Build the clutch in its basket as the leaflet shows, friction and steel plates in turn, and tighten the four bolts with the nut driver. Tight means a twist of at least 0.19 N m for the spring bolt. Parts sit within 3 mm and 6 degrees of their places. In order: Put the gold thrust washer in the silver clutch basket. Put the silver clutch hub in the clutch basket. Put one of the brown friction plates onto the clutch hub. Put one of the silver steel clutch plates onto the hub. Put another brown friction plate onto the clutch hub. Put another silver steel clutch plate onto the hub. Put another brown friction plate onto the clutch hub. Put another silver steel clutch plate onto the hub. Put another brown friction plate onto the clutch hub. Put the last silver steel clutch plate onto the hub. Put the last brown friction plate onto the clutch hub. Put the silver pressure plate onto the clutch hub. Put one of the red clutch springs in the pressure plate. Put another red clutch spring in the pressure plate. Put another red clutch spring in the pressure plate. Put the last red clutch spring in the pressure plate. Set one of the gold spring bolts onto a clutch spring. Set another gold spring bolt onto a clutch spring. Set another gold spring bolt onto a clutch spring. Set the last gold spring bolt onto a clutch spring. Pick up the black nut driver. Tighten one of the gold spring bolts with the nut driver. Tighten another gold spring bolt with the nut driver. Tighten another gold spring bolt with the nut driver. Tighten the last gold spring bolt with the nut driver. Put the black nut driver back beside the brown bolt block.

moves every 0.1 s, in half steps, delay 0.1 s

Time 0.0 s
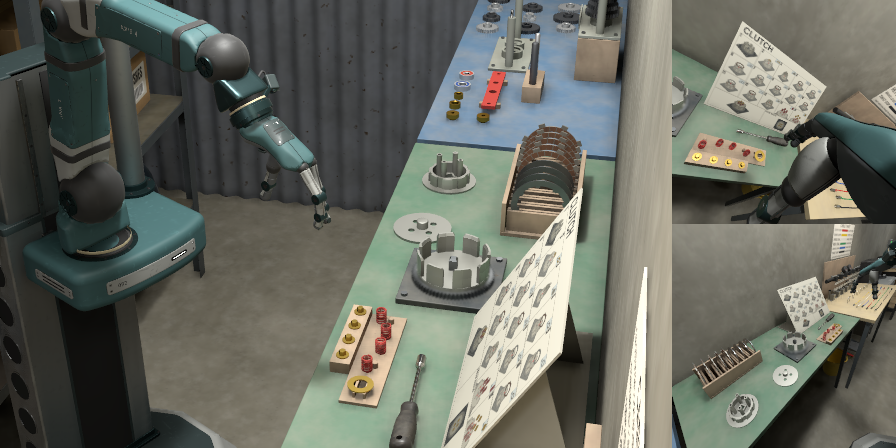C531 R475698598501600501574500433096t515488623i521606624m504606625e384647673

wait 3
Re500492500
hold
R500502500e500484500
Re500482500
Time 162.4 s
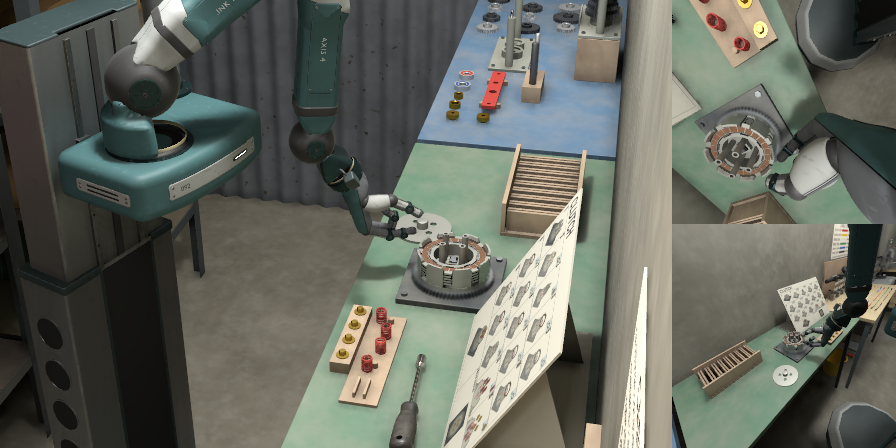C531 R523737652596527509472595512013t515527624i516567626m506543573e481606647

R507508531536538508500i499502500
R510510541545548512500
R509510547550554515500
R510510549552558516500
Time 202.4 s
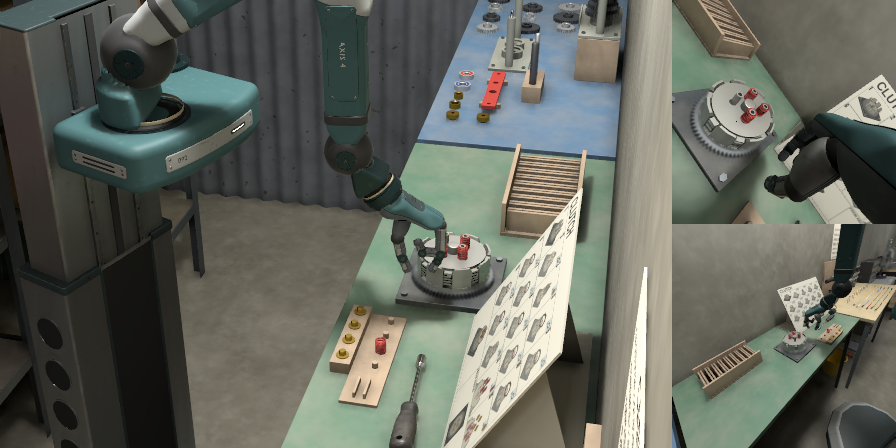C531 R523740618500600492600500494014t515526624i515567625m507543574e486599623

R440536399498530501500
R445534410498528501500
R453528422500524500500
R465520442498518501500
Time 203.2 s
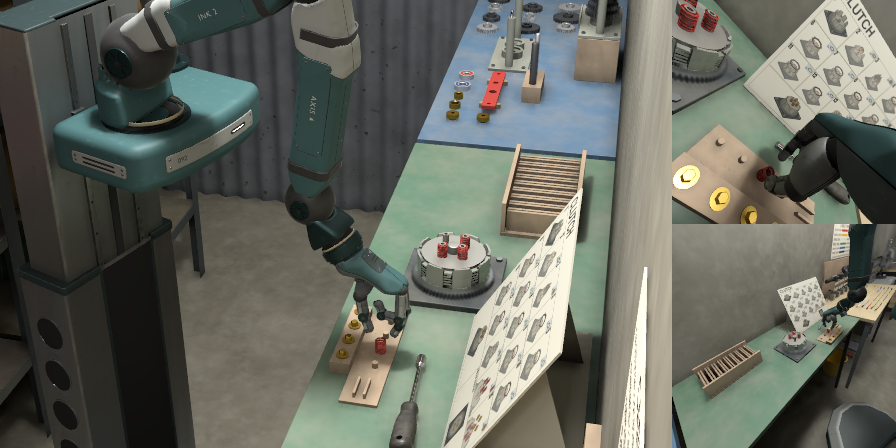C531 R508750592497600492594500467014t515526624i515567625m507543574e485609600

R499500498
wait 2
R498512501
R498524499
R499528498
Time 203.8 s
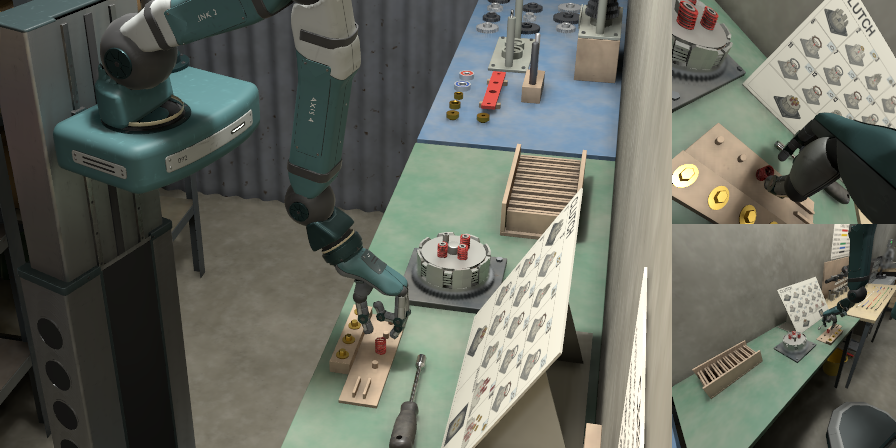C531 R507751592497600492594500467014t515526624i515567625m507543574e486610600

R500522500
R498512501
R500504500
hold
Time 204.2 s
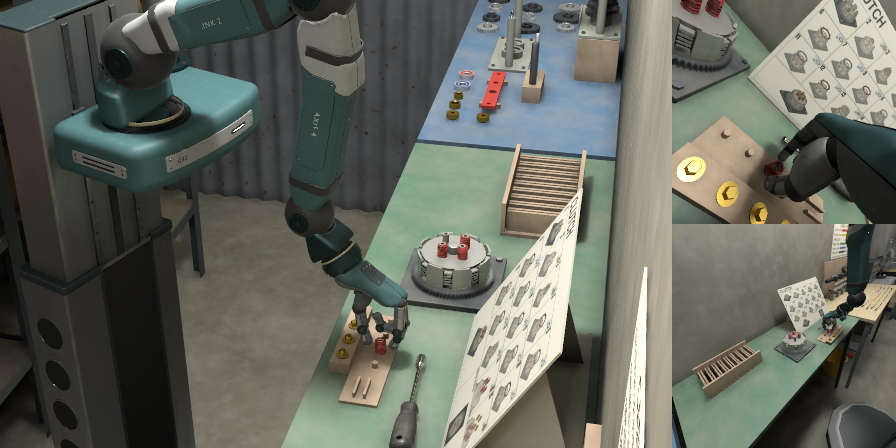C531 R507755592497600492594500467014t515526624i515567625m507543574e488615599

R500500500
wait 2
Rt500505500i500495500
hold
Rt500505500
Rt500505500i501495500
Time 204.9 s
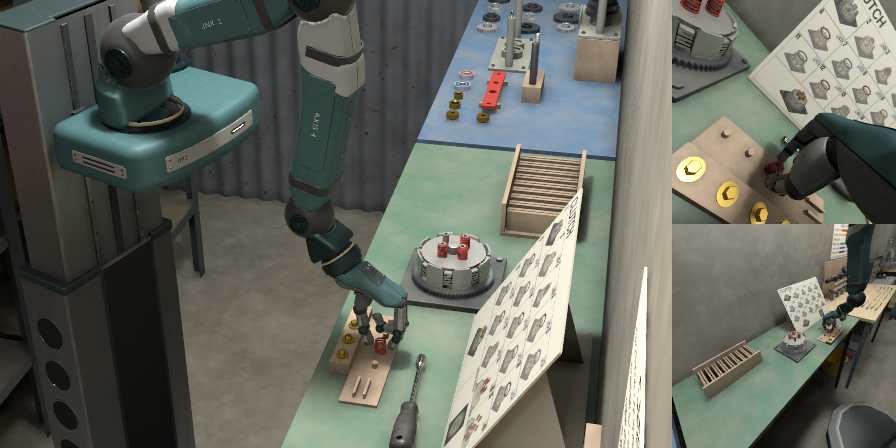C531 R507755592497600492594500467009t515529625i515564625m507543574e488615599

Rt500505500i501495500
Rt499500500i501497500
Rt500504499i500497499
Rt501508497i501493497m500500497
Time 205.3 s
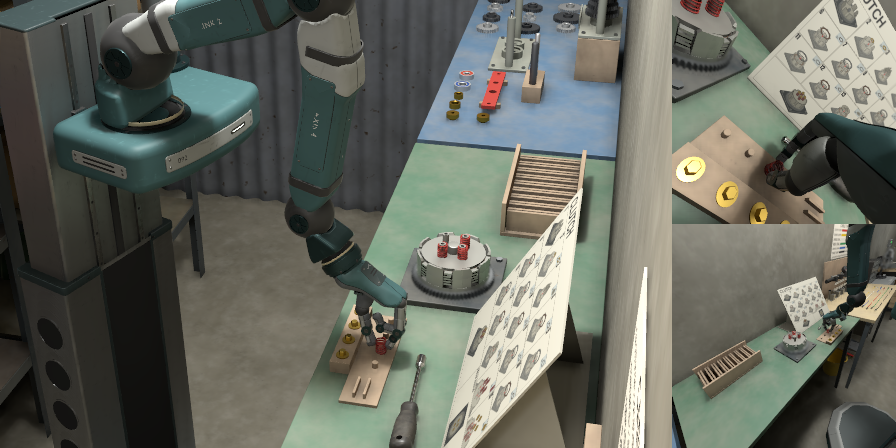C531 R507755592497600492594500467005t515532625i516561626m507543574e488615599

R500490500t501509497
R500472500t501509498i501492498m500500497
R505460509500498500500m500500497
R513458523500494500500m500500497
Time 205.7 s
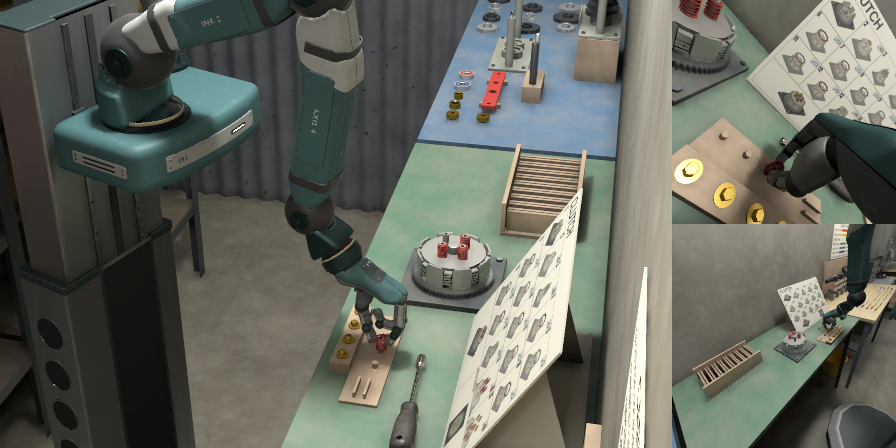C531 R507753592497600491594500467004t515533624i516561625m507544571e487612599

R525460545501486502500m500500497
R538464566501478502500
R550464586500472500500m500500497
R556460602500468500500
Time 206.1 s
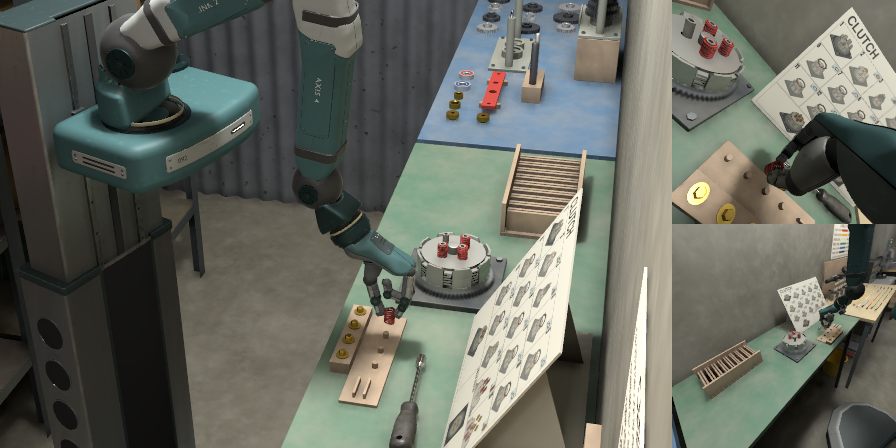C531 R512745600498600491597500476004t515533625i515561626m507544568e485604608

R563456611502468499500m500500497
R565454617502468499500
R565456617502468499500m500501498
R562458613500470500500
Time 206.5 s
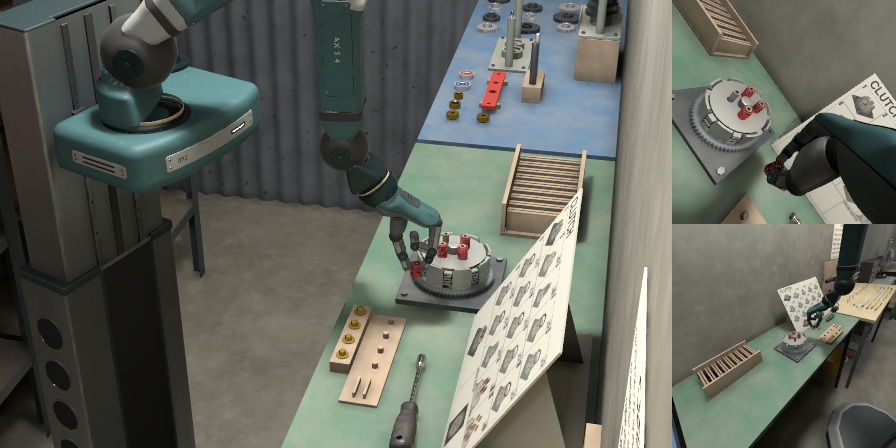C531 R524736622500600491600500499004t515533625i515561626m507544565e483596624

R554462601502476499500
R545468585502480499500
R533484563502486499500
R521506544502490499500
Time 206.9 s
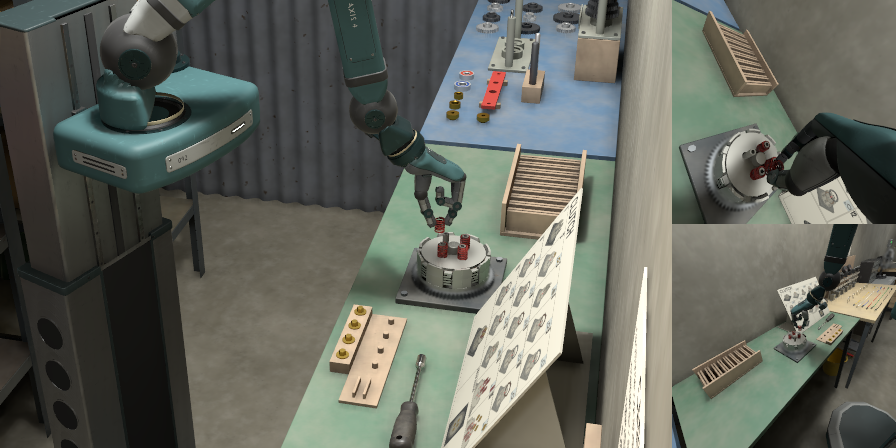C531 R536728643501600491598500519004t515533625i515561626m507545564e480591637

R512526528
R506534515
R501530504
hold
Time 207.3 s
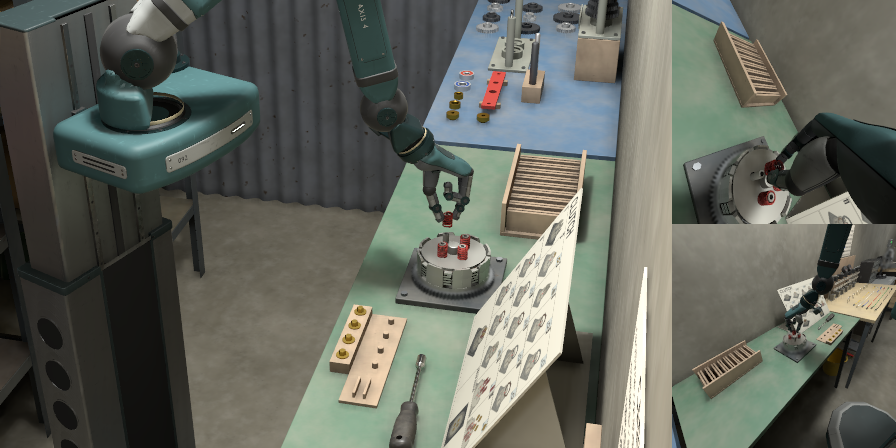C531 R538732648502600492598500522004t515533625i515561626m507545564e483595640

R500504500
hold
hold
hold
R498504499
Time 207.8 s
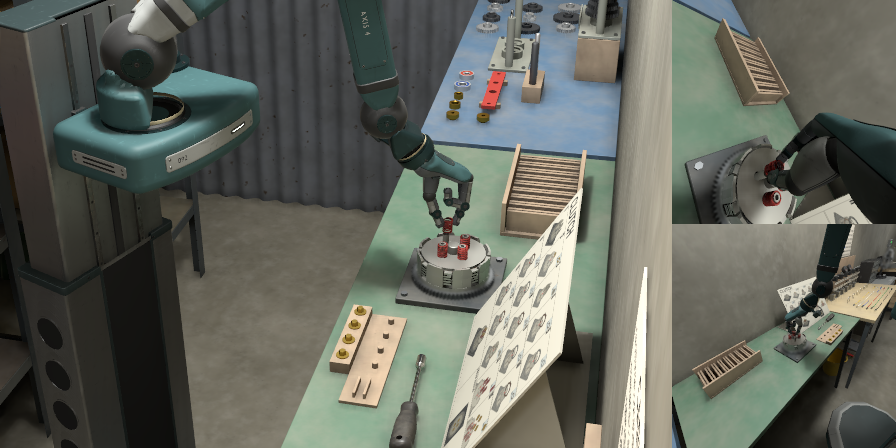C531 R538734648502600492598500521004t515533625i515561626m507545564e484597640

R495512497
R495520497
R498524499
R500524500
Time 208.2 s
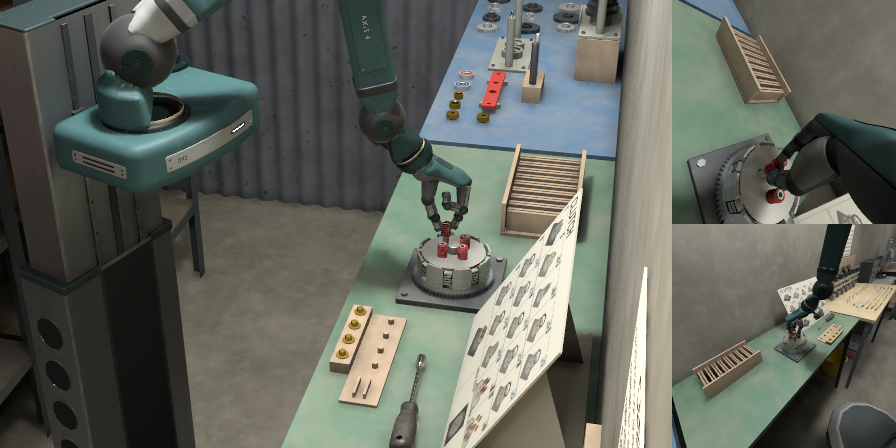C531 R537737648502600492598500521004t515533625i515561626m507545564e486600640

R500524500
R499516498
hold
hold
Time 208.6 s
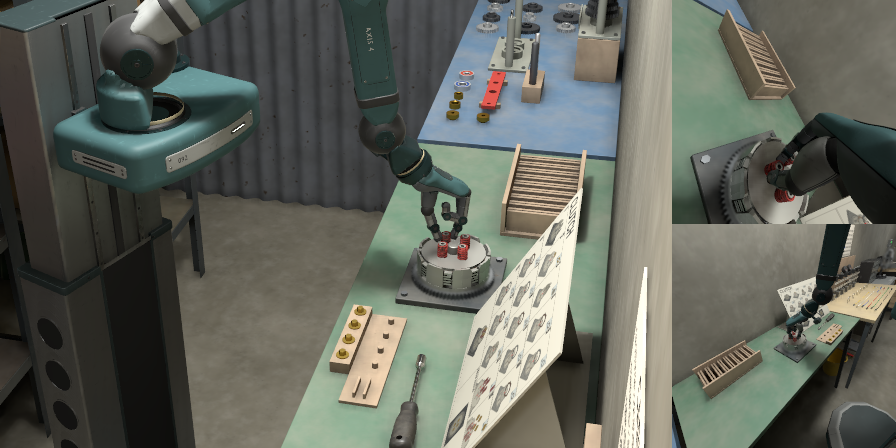C531 R537741648502600492598500521004t515533625i515561626m507545564e488603640

hold
Rt501506498i501493498m500500499
Rt500502499i500498499
Rt500499500i500501500m500500501
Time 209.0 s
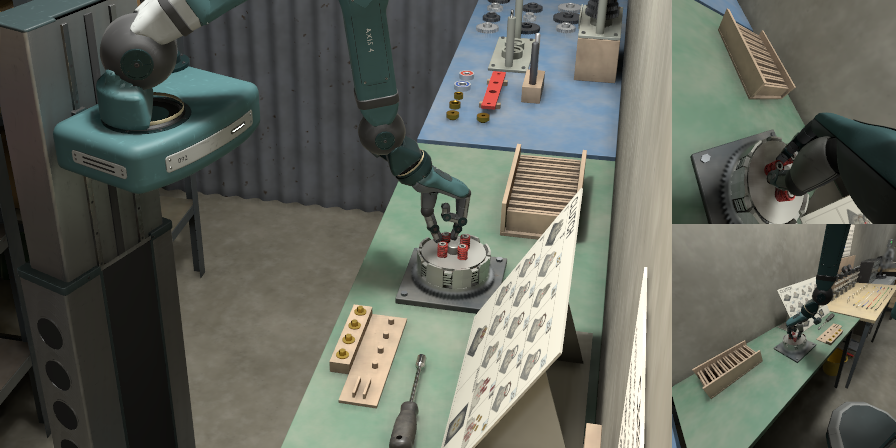C531 R537741648502600492598500521004t515533625i515561626m507545563e488603640

Rt500497500i500503500m500500501
Rt500495500i500505500
Rt500494500i500505500m500500503
Rt500497500i500503500m499499507
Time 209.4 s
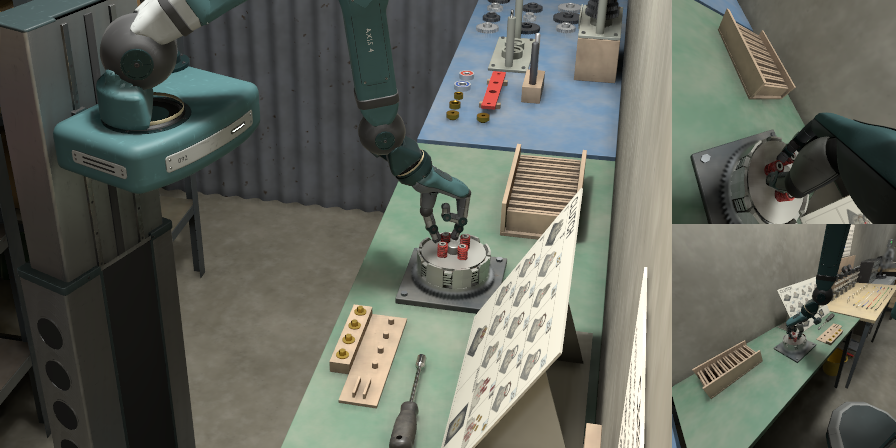C531 R537741648502600492598500521009t515530625i515564626m507545564e488603640

Rm499500505
Rm499501504
Rm500500502
R500498500m500500502
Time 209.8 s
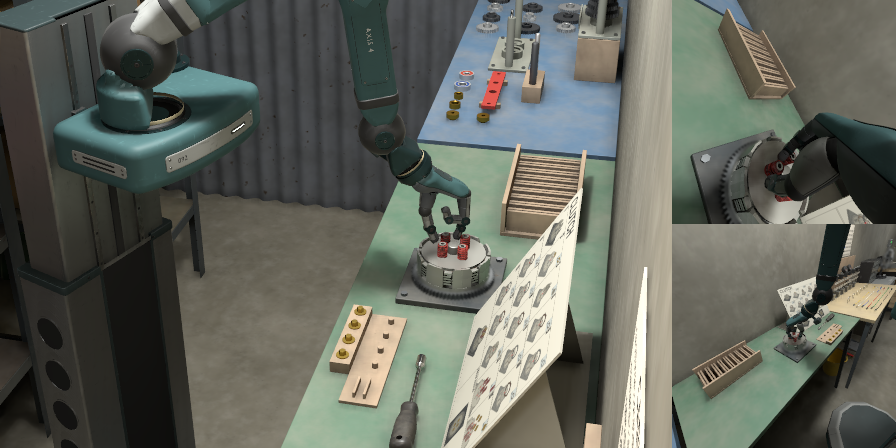C531 R537741648502600492598500521014t515527625i516567626m506545571e488603640

R500490500m500500502
R500482500m500500502
R500478500
R498480501m500500502
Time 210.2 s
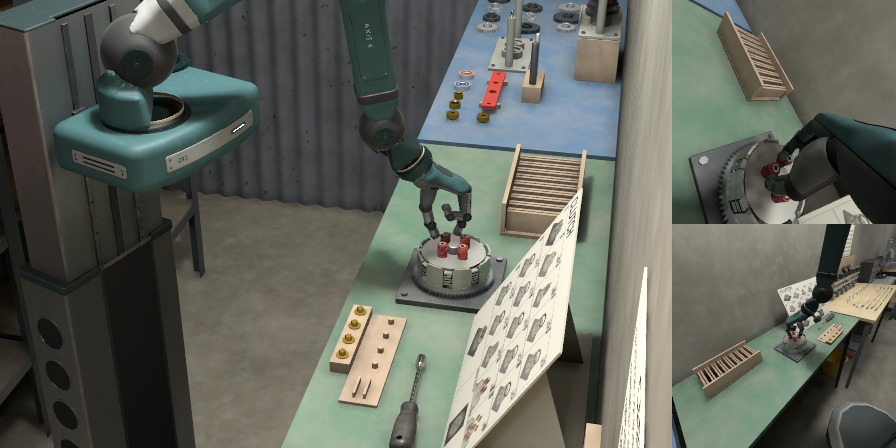C531 R537739648502600492598500521013t515527625i516567626m506544573e487601640

R500488500m500500501
hold
Rm500499501
hold
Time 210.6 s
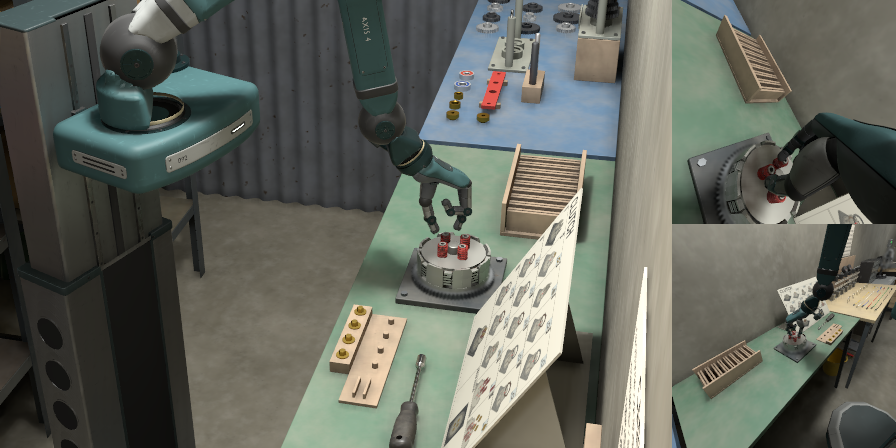C531 R537736648502600492598500521013t515527625i516567626m506544574e486599640

hold
Rt500496501i499505501
Rt500484502i499518502
Rt500471501i500528501
Rt500467498i500529498
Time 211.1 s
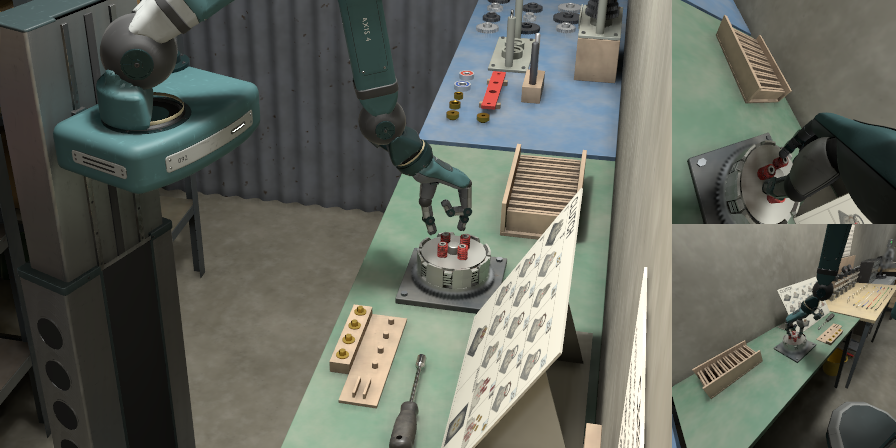C531 R538736648502600492598500521028t515518626i515579628m506543575e486599640

Rt500476496i501521496
hold
hold
hold
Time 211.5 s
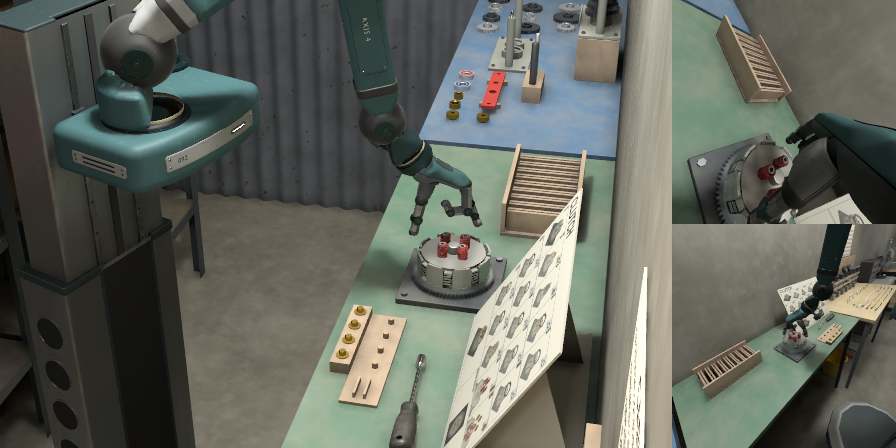C531 R537737648502600492598500521069t515489623i516604624m506543575e486599640

hold
R498490499t500506501i499497501
R498484499t500516501i499488502
R494486493500500500500t500516497i500488501
R488494489498500501500t500513493i500488497
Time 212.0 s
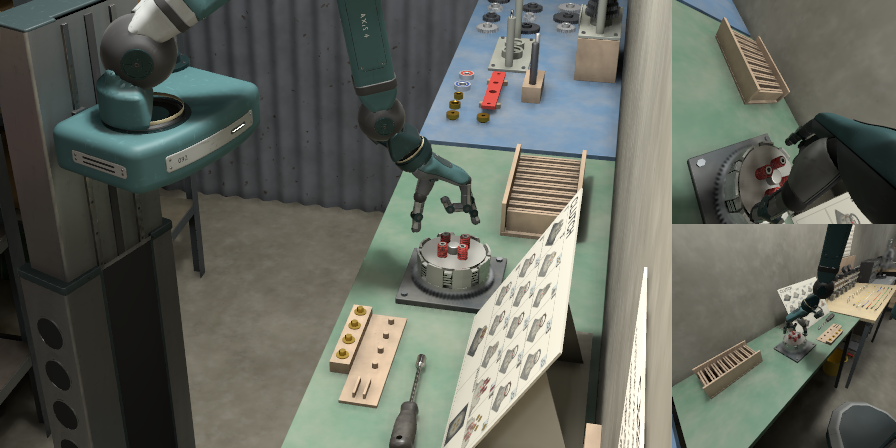C531 R537734648502600492598500521056t515499624i515597626m506543575e485597640

R480504483t500512485i500491491
R473510477498502499500t501510486i501487483
R464514469498504499500t501512490i501489486
R456518463496504499500t501512495i501490491
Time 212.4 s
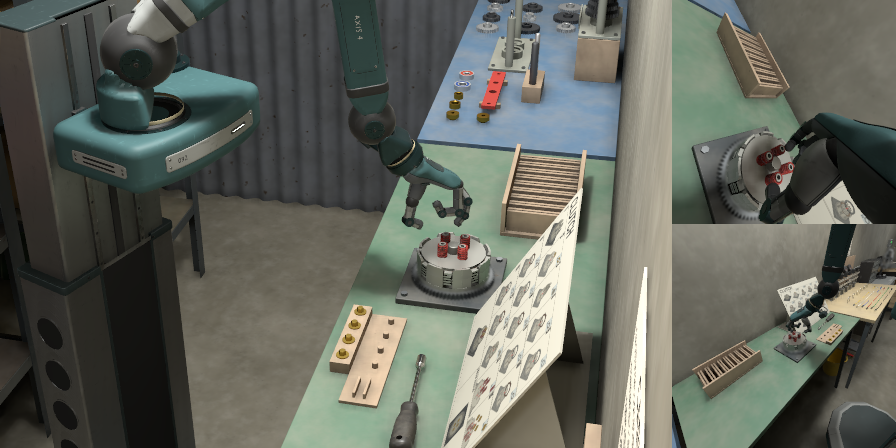C531 R533735643502599490598500520032t516515609i516580613m506543575e484597638

R449522454496504499500t501509498i501490497
R441526448494506500500t501509499i501489499
R438526443494508500500t500498499i500499499m500500499
R435526442494508500500t500497500i500497500
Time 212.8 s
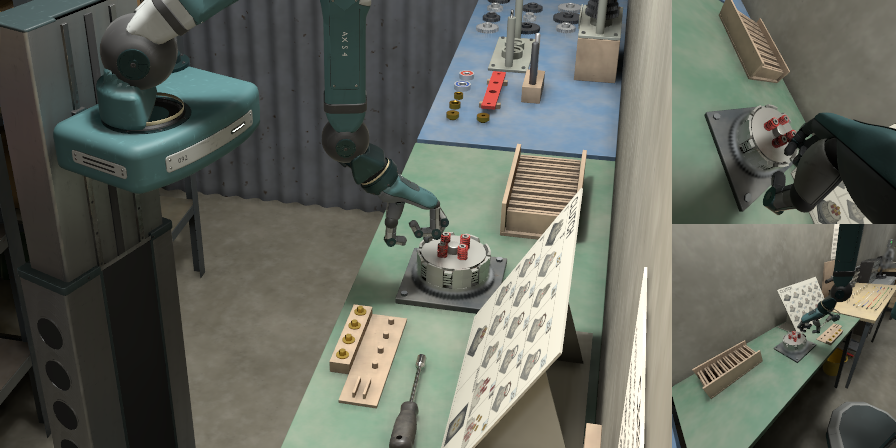C531 R520741632502599486599500516014t517526606i517567607m506543574e487600631

R435528442494510500500t500499500
R438528443494510500500t500499500i501495500m500500499
R443524448494510500500t500502500i500498500m500500501
R449522452494510500500t501504500
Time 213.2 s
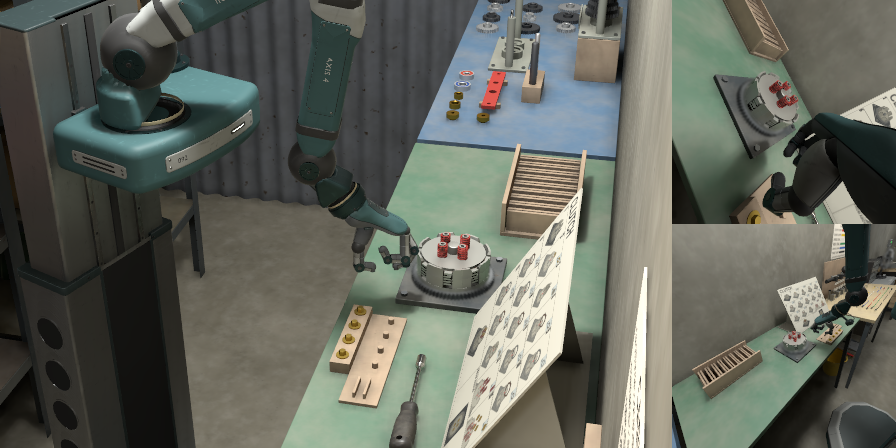C531 R509746622502598483600500510015t517524606i518565607m506543573e490605624

R457520460496510501500
R466518468496508501500t500501500i500499500m500501500
R479524479t500501499i501496499m500501498
R488530487498502501500t499500500i500499500m500501500
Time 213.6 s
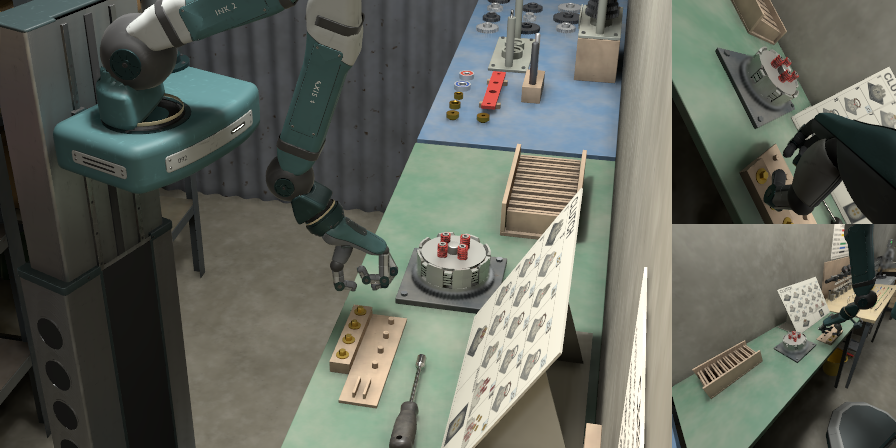C531 R501750615501598480600500504012t517527606i518565607m506543574e492611616

R496530493t500503499i500498499m500500499
R498522499t500501501i499502501m500500501
R498512501
R500504500
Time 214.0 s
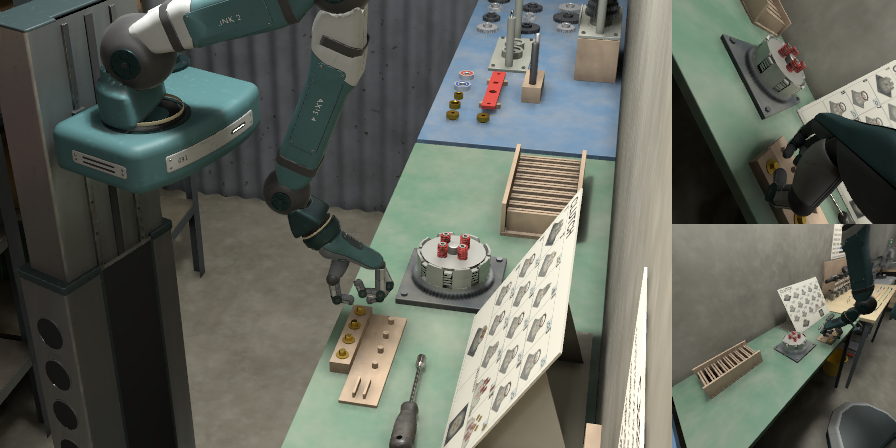C531 R500755614500598479600500503010t517529606i518564608m506544574e495618614

hold
hold
R499508498500502500500
R499516498
R499520498
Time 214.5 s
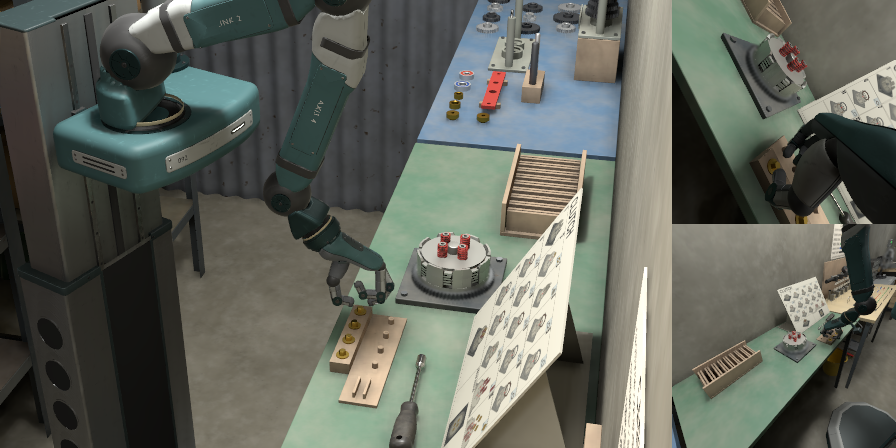C531 R500757613500598479600500503010t517529607i517565608m506544574e495620614

R500516500
hold
hold
R500502500
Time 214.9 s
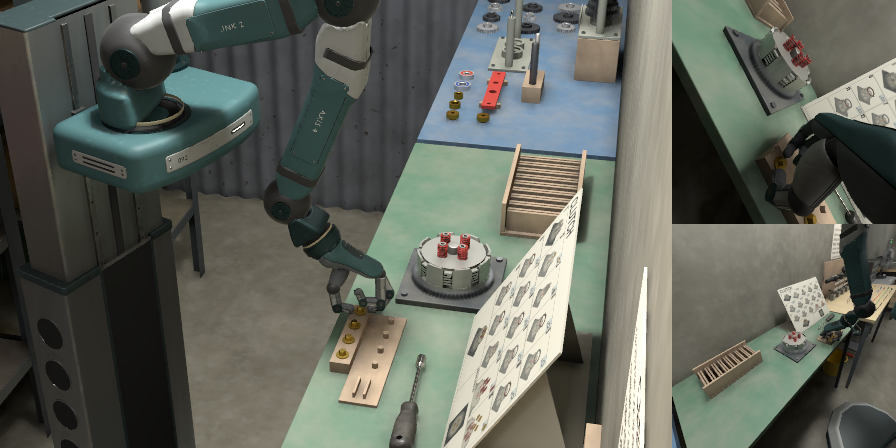C531 R500759613500598480600500503010t517529607i518564607m506544574e496622613

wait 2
Rt500505500i500496501
hold
Ri500495501
Rt500498499i500495500
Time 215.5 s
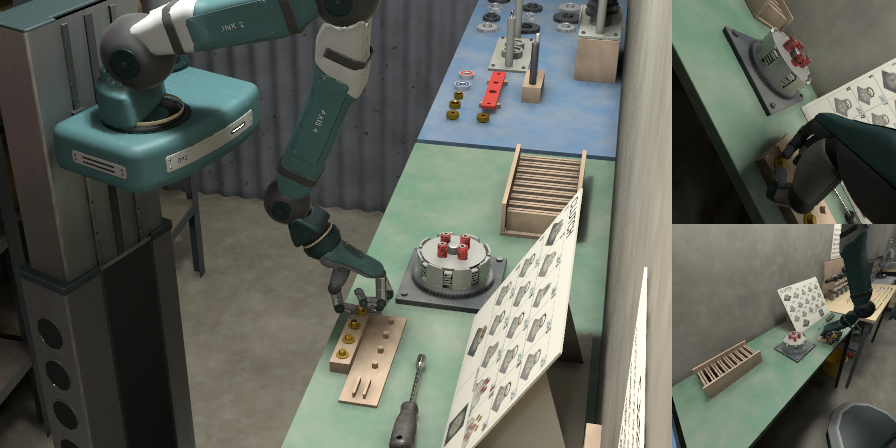C531 R500759613501598480600500503006t517532607i518562608m506544574e496622613

Rt501501498i501497499
R498504499t501505497i501495497m500500497
Rt501510496i501494497
Rt501509496i501493497m500500497
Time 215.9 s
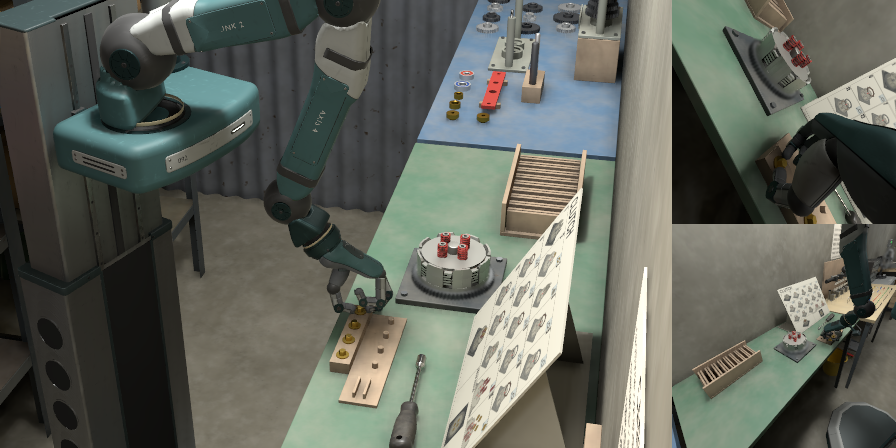C531 R500759613500598479600500503006t518531607i518561607m506544572e496622613

R500500500t501509496i502492497m500500497
R500498500m500500497
R500496500m500500497
R500494500
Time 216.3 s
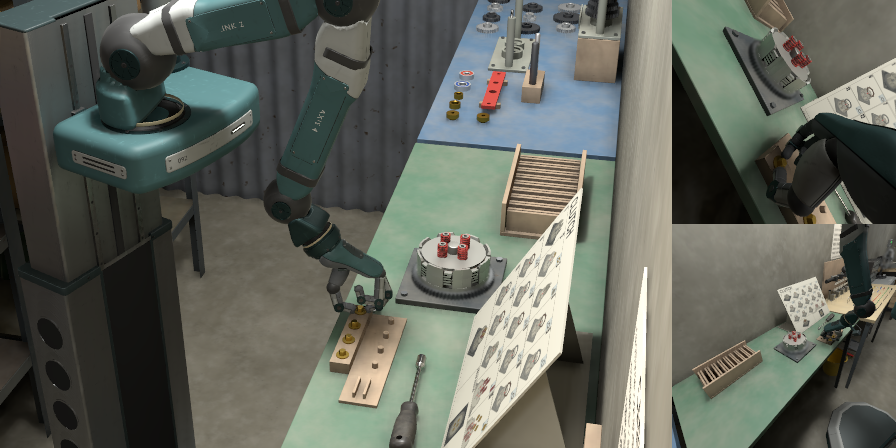C531 R500759613500598480600500503006t517531607i519561608m506544569e496622613

R500494500i501491495m500500497
hold
hold
Rm500500497
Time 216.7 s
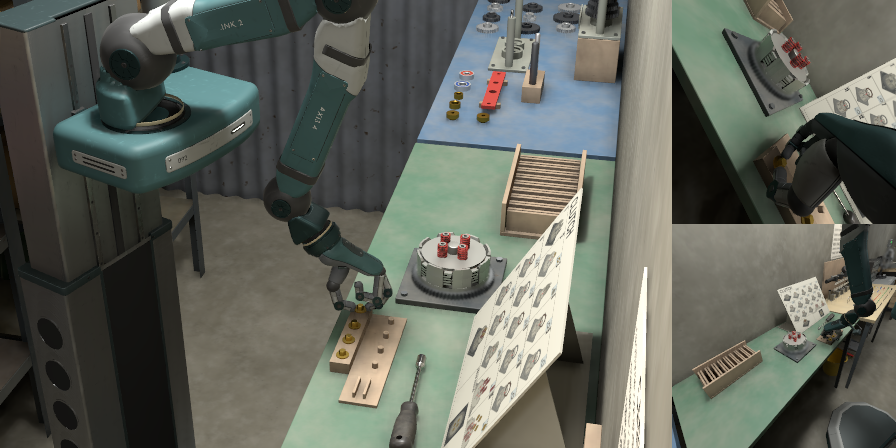C531 R500758613500598479600500503006t517531607i519561608m506544566e496621614

hold
R500496500
R500482500
R502468501500500500500
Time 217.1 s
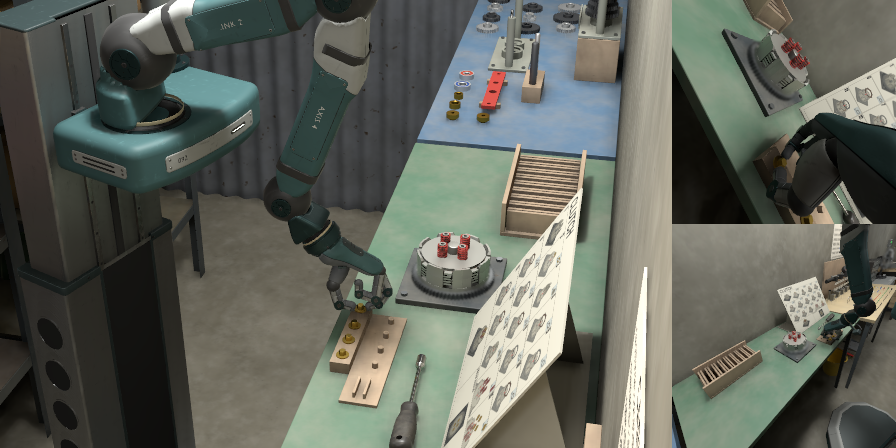C531 R500757613500598479600500503006t517531607i519561608m506544563e496621614

R515464508500496500500
R532464518500492500500
R556466528500488500500
R575464537500484500500
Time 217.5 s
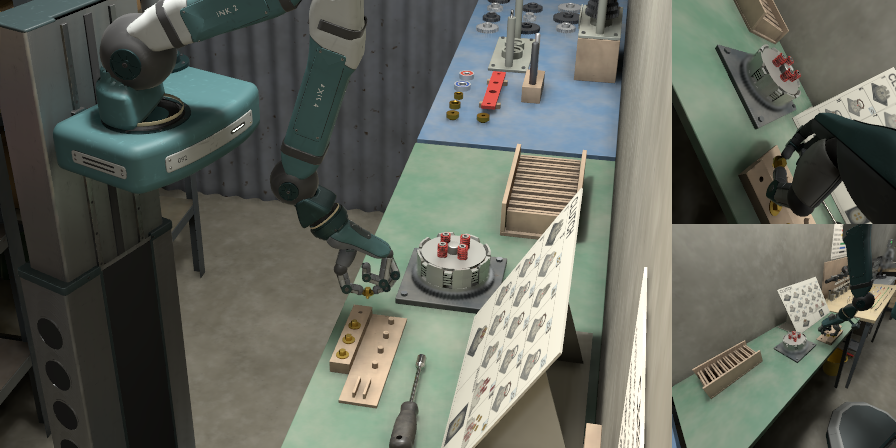C531 R505750616501598480600500507006t517531607i519561608m506544563e493612617

R590460545500482500500
R600456552500482500500
R605456555500482500500
R603456554500484500500
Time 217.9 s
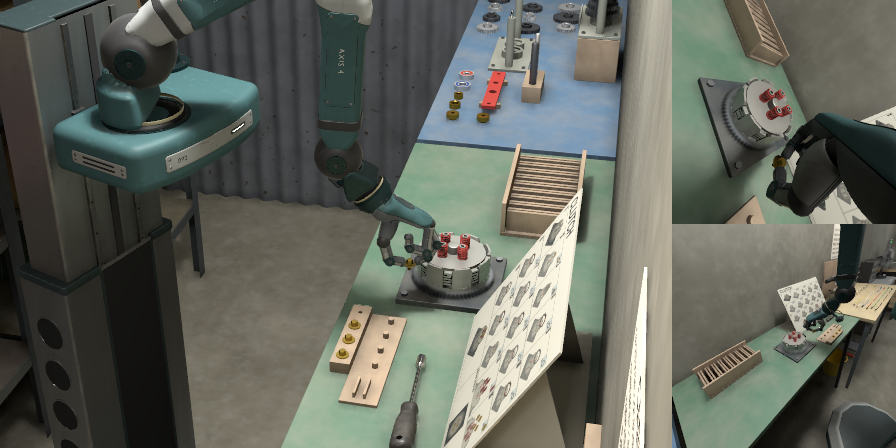C531 R527740627504598479598500521006t518532607i519561608m506544563e487601628

R589460547502488499500
R572468540502492499500
R552482529500494500500
R535498521499494498500
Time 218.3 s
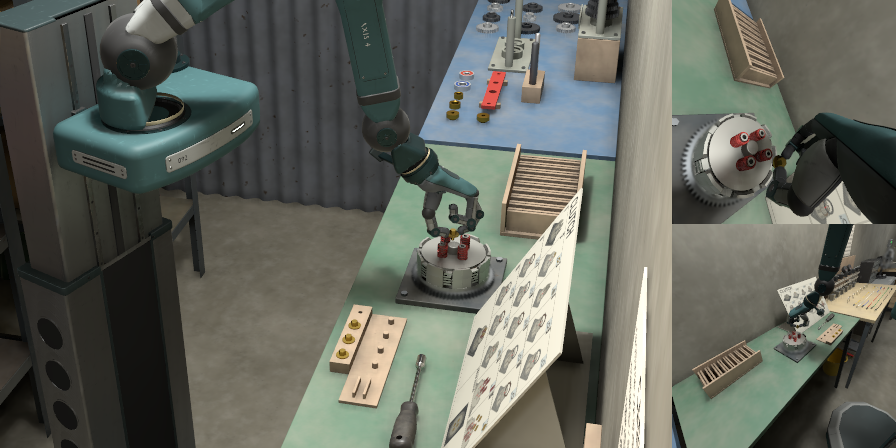C531 R541734634505598480596501527006t518532607i519561608m506544563e485598633

R518514512
R506524507
R501518502
hold
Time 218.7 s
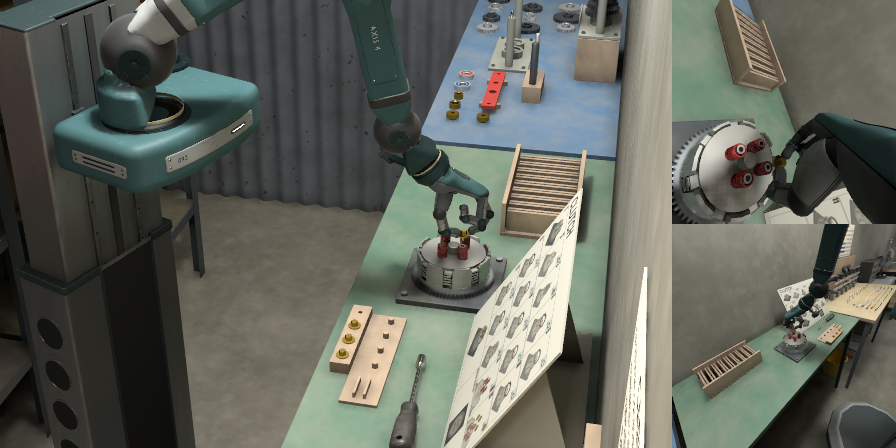C531 R545737636506598480596500529006t518532607i519561608m506544563e488601634

hold
hold
hold
R499504498
R497506497
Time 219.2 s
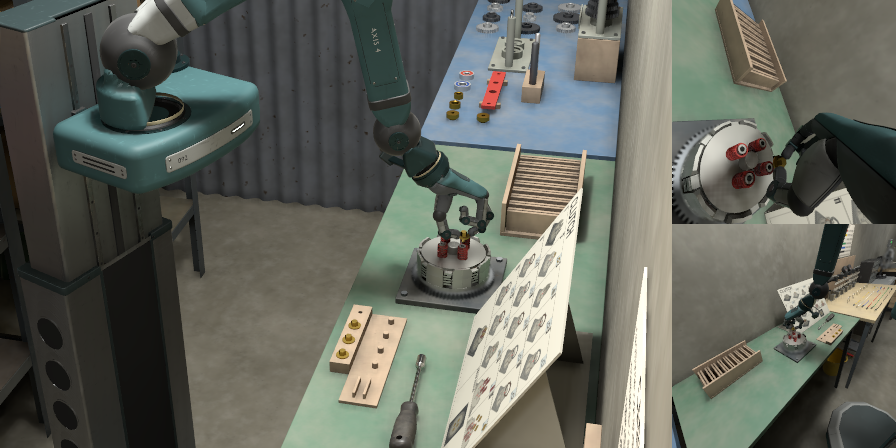C531 R545737636506598480596500529006t518532607i519561608m506544563e488601634

R497506497
R499504498
R500504500
R500506500
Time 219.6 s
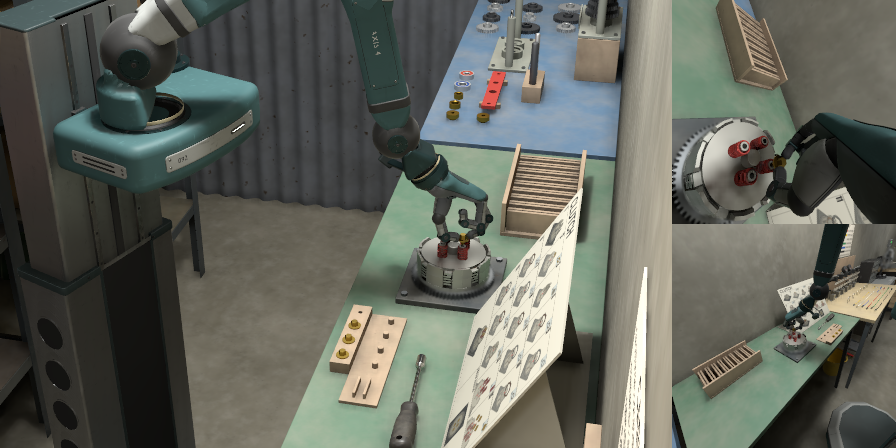C531 R544739636506598480596500529006t518532607i519561608m506544563e489602634

R500506500
R500506500
R500506500
R500508500
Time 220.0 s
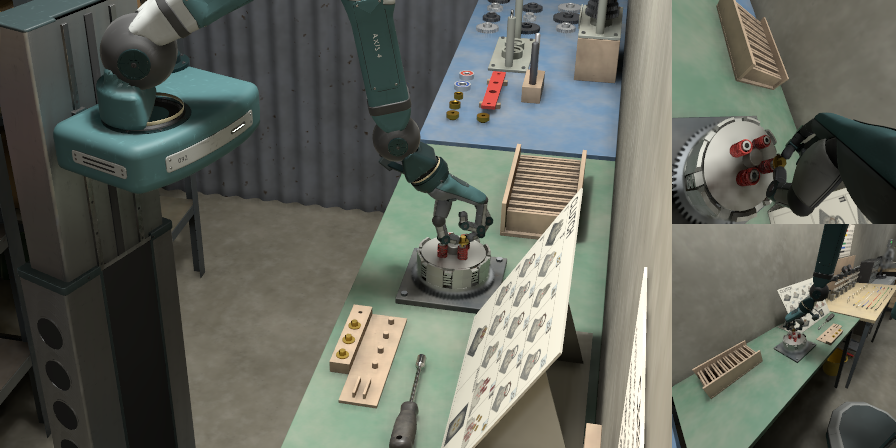C531 R544740636506598480596500529006t518532607i519561608m506544563e489603634

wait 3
Rt501504498i501495497
Rt501500500i500499500
Rt500498500i500502500
Rt500496501i500503500
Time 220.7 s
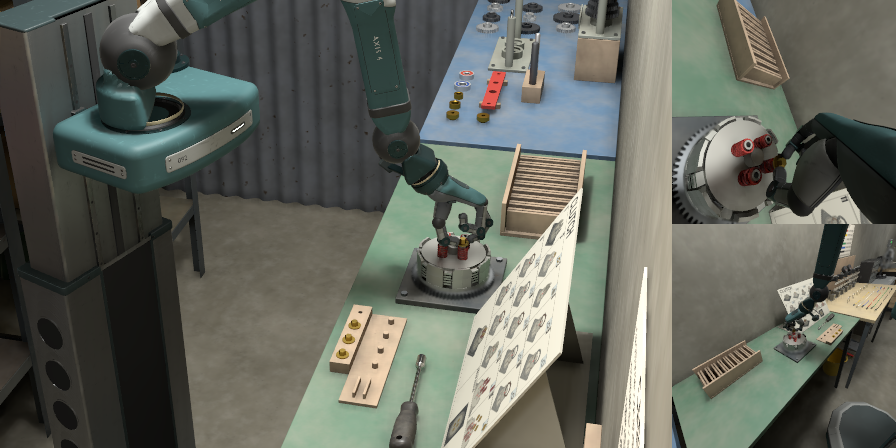C531 R544741636506598480596500529006t518531607i518561608m506544563e490604634

hold
Rt500499500i500503500m500500502
Ri499501500m500500506
Rt500501499m500498507
